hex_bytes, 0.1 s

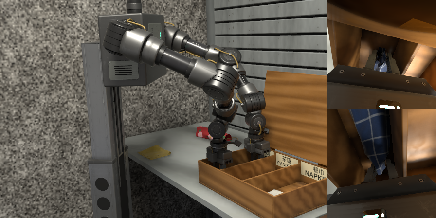R 196 605 1459, 0 100 0, 51 0 -86, 28. L 376 605 1559, 6 100 4, 50 0 -86, 28. Base. Camera 639, -1 21 98, 100 6 0

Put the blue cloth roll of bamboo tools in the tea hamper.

7F08027CF800800800BE780A7F97DD800800800BE6800800800
